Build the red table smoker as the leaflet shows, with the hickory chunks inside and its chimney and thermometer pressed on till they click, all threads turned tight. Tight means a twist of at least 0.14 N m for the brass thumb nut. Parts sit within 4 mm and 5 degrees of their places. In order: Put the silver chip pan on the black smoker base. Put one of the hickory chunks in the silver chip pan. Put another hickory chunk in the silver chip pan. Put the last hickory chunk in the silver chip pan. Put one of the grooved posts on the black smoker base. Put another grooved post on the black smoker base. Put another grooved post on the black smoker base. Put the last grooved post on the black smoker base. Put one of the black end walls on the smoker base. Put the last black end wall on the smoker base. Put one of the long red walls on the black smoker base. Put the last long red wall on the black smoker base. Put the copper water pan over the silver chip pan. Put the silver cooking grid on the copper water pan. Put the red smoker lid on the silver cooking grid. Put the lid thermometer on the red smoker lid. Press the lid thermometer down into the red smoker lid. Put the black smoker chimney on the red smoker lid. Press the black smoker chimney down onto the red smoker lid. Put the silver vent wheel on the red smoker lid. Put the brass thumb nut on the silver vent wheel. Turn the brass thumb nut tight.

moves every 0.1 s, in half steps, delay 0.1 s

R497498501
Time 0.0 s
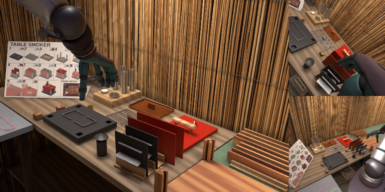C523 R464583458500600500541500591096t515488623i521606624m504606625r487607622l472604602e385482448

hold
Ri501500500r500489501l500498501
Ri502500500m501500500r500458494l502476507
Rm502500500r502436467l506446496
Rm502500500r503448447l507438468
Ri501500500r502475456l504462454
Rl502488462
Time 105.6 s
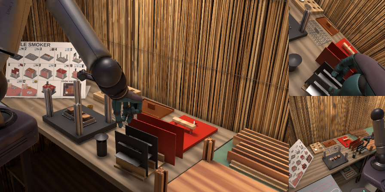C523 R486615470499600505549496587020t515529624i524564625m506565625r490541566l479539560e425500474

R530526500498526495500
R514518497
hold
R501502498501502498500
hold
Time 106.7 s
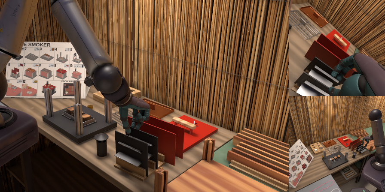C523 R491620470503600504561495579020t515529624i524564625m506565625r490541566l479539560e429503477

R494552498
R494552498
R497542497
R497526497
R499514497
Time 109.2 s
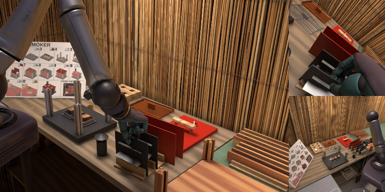C523 R490631470503600504561495579002t515538624i524555625m506555625r490541566l479539560e437509480

Rt500502499i499499499m500499499
Rt501509497i498496498m500497498r500500498l500500498
Rt502516494i498494497m500495497r500500497
R499488497t502517493i498493497m500494496l501500497
R499468497i498492497m499492496r500500497
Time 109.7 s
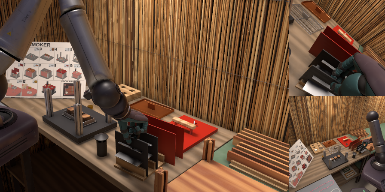C523 R490631470503600504561495579000t515540624i524553625m506553625r490540564l479539558e437509480

R498440499501498498500i498491497r500500497l501501497e452462484
R496410500501494498500e429446473
R490386509500486500500r500500497l500500498e408436460
R482370518500474500500m500493497l500500498e393434445
R466370534498466499500r500501497l500500498e384438435
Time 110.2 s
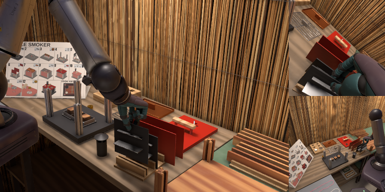C523 R489616471503600504558495582000t515540624i524553625m506553625r490540560l479540554e427502476

R452378552498462499500
R439392568499460497500l500501498
R428406580499458497500r499501498
R421420591499458497500
R416432597499458497500
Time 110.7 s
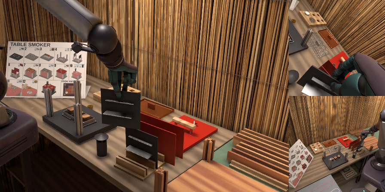C523 R479593484504600504534495594000t515540624i524552625m506553625r490542557l479541551e404491462

R412444602499458497500
R411452606499460497500
R408460607499460497500
R407468609501460498500
R406474611501458498500
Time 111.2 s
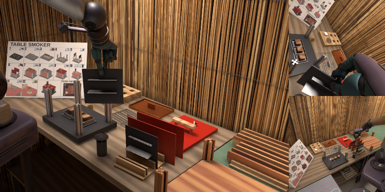C523 R462583505504600504506496600000t515540624i524552625m506553625r490542556l478541551e393488445

R406480611501458498500
R405484610501458498500
R405488610501458498500
R404492612501458498500
R404496612501458498500
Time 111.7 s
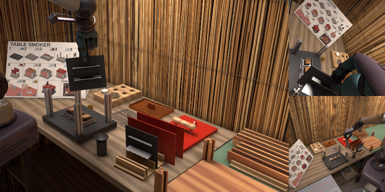C523 R444580529505600505476497597000t515540624i524552625m506553625r490542556l478541551e393488447

R404500612501460498500
R405504610501460498500e491514583
R405508610503458499500
R405514608503458499500
R409520603503460499500
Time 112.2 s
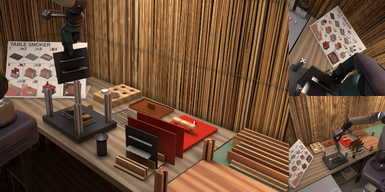C523 R425581552505600506449497586000t515540624i524552625m506553625r490542556l478541551e393490462

R417524595503464499500
R433526578503468499500
R451528555503476499500
R471524533502484501500
R485514515
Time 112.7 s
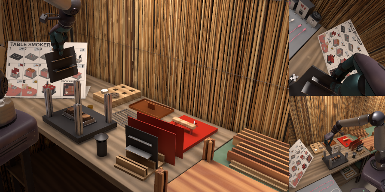C523 R411586570504600508431498572000t515540624i524552625m506553625r490542556l478541551e392495479

hold
hold
hold
hold
hold
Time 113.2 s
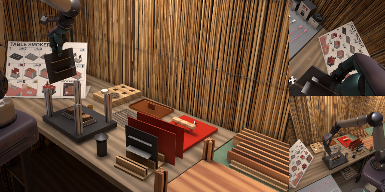C523 R410587572504600508429497571000t515540624i524552625m506553625r490542556l478541551e392497482

R502498496
R504498495
hold
hold
hold
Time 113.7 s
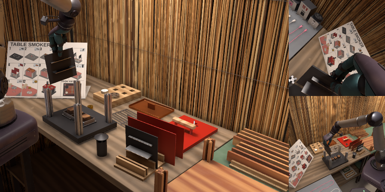C523 R410588572504600508429497571000t515540624i524552625m506553625r490542556l478541551e392497482

hold
R500504494503500503500
R499510491506502507500t502515495m499492496r500501499l500501500
R499516491506502507500
R499520493
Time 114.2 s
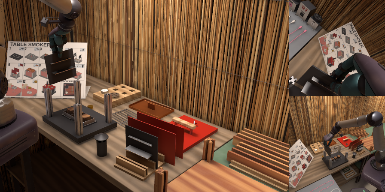C523 R410589571502599510430494571000t515540624i524552625m506553625r490542556l478541551e393497482

R500520496
R502518496
R500514496e495506511
R499510493
hold
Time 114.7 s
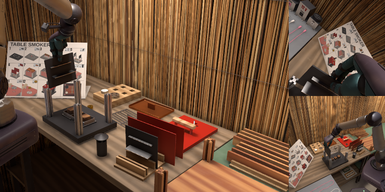C523 R410593571501599511430493571000t515540624i524552625m506553625r490543556l478542551e394497483

R497502492
R499502493
R500504496
R503504499499500502500
R504506502496500505500
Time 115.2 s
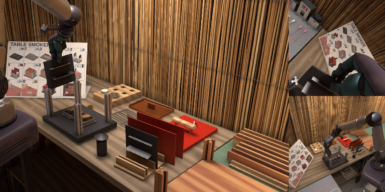C523 R409594570501599511430493571000t515540624i524552625m506553625r490543556l478542551e393497483

R509508504495500507500
R510508506493500506500
R510508506495500507500
R508504506496500505500
hold
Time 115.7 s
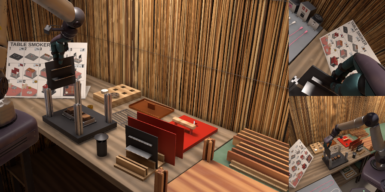C523 R411596572497600507430492571000t515540624i524552625m506553625r490543556l478542551e394499487

hold
hold
hold
R501518498
R501540498498498499500
R501566498
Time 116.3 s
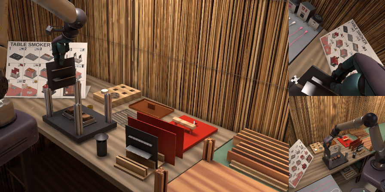C523 R411598572496600507431492572000t515540624i524552625m506553625r490543556l478542551e395500489

R499580497
R499590497e510534548
R502592496e512538550
R502590496e512540550
R502582496
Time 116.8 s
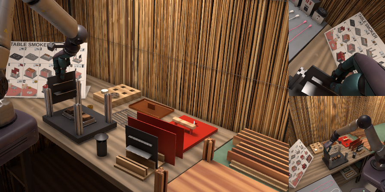C523 R411615572496600505430493571000t515540624i524552625m506553625r490543556l478542551e397506497

R502564496
R502544496
hold
R502510496
hold
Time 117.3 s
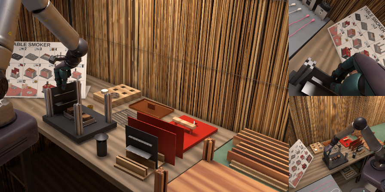C523 R411626572496600506430493571000t515540624i524552625m506553625r490543556l478542551e400512503

hold
hold
R501498498
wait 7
Rt501511496i499495498m500495497
Rt500503499i500498499m500498499
R501500498t500499500i500501500m500501500
Rt500497500i500503500m500503500
Rt500495500i500506500m500506500r500500501
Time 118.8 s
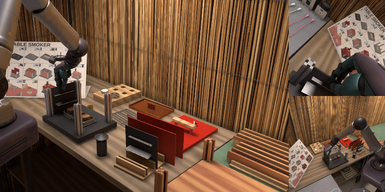C523 R411626572496600506430493571001t515538624i524553625m506554625r490543556l478542551e400512503

Rt500490500i499512500m500511500r500497503l500500503
Rt500492500i500509500m500508500r500498506l501498505
Rt500496500r500499504l501497504
Ri500501500r500500506l501498504
Rl500500503
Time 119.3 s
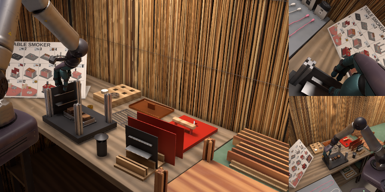C523 R411626572496600506430493571020t515529624i524564625m506564625r490540561l479539556e400512503

Rr500500504
Rl500500502
R500496496
Rr500500501
R502492496
R501478498
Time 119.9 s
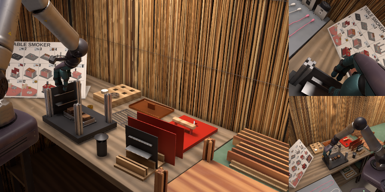C523 R411626572496600506430493571020t515529624i524564625m506564625r490540566l478539559e400512503

R508460492500502500500
R524448473500512500500
R548446448500524500500
R573456424500536500500
R589468407500542500500e511458437
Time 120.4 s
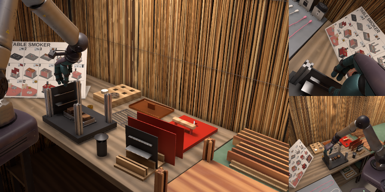C523 R414619569497600506434493575019t515529624i524564625m506564625r490540566l478539559e400507498

R599480398499546502500e514464441
R600484394499546502500e514468445
R603488393498546499500
R603490393498546499500
R603494393498548499500
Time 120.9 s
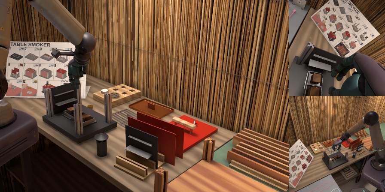C523 R432614549498600507460493591019t515529624i524564625m506564625r490540566l478539559e402499485

R603496393498548499500
R603496393498548499500
R603498393498548499500e518492477
R602498395500548500500
R600500394499546502500
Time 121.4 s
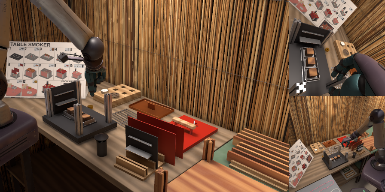C523 R453613528500600506492494600019t515529624i524564625m506564625r490540566l478539559e406496477

R601500393499546502500
R601502393498546499500
R603506393498548499500
R602508395498548499500e544516510
R602510395500548500500e550520514
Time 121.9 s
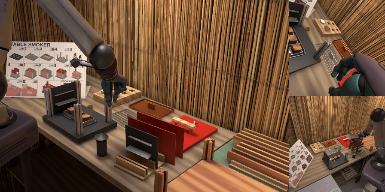C523 R473613506501600505525494597019t515529624i524564625m506564625r490540566l478539559e412496475

R599512396498546499500
R593518402498544499500
R581522415500538500500
R562526435500532500500
R543526455500522500500
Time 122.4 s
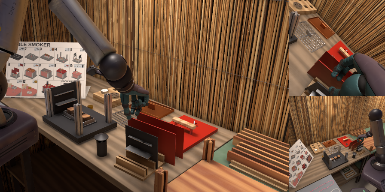C523 R492617486503600504554495584019t515529624i524564625m506564625r490540566l478539559e424501478

R523518475498514499500
hold
R500502494
hold
hold
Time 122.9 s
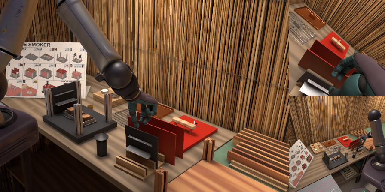C523 R497620480503600503562496578019t515529624i524564625m506564625r490540566l478539559e429504479

hold
hold
hold
R496500500
hold
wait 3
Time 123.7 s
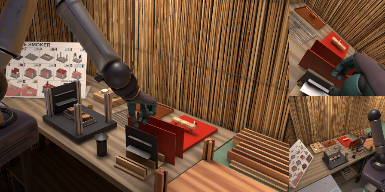C523 R497620480503600503562496578019t515529624i524564625m506564625r490540566l478539559e429504479

R504510500502500501500
R508524501
R508540501
R506550502
R502548501
R500540500
